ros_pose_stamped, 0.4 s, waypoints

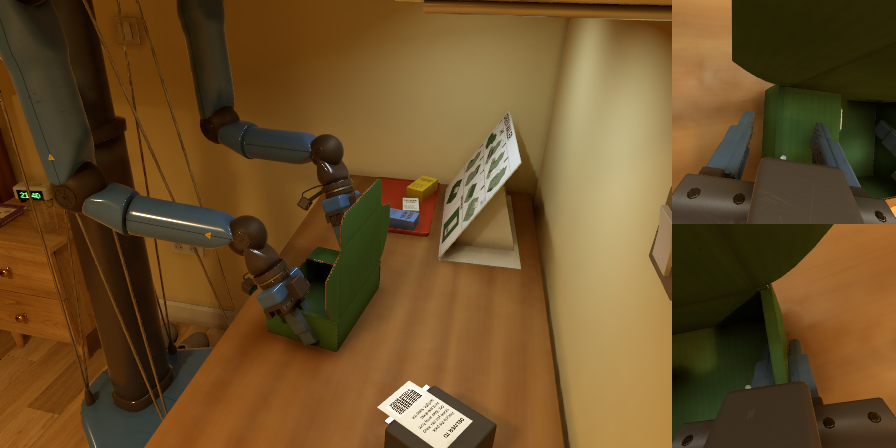R 519 -121 23, 58 -1 -81, 1 -100 1, 13. L 514 106 88, 46 -26 -85, -9 -96 25, 61. Base. Camera 900 -816 679, -38 80 -47, 90 43 0
right_pose: {position: {x: 0.5186, y: -0.1207, z: 0.0235}, orientation: {x: 0.952, y: 0.005, z: 0.306, w: 0.005}}
right_gripper: {position: 0.0135}
left_pose: {position: {x: 0.5143, y: 0.1059, z: 0.0880}, orientation: {x: 0.961, y: -0.015, z: 0.241, w: 0.133}}
left_gripper: {position: 0.0615}
base: {forward: 0.0000, left: 0.0000, turn_left: 0.000}

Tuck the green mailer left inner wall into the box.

right_pose: {position: {x: 0.5213, y: -0.1223, z: 0.0140}, orientation: {x: 0.947, y: 0.003, z: 0.322, w: 0.016}}
right_gripper: {position: 0.0071}
left_pose: {position: {x: 0.5173, y: 0.0919, z: 0.0609}, orientation: {x: 0.956, y: 0.009, z: 0.289, w: 0.040}}
left_gripper: {position: 0.0215}
base: {forward: -0.0002, left: 0.0000, turn_left: 0.000}
